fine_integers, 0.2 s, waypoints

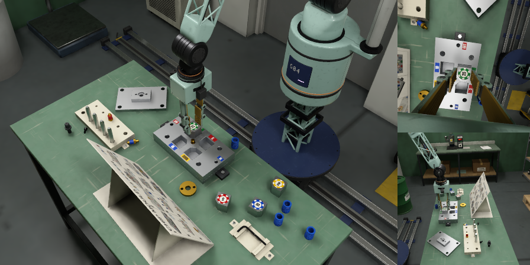R 729 -35 97, 0 0 -100, -100 1 0, 45. Base. Camera 1390 741 1198, -44 -50 -75, -74 67 -1
72866,-3539,9661,22144,-22272,-72,4509,0,0,0

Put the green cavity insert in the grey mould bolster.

72866,-3539,9161,22145,-22283,-42,3545,0,-11,0
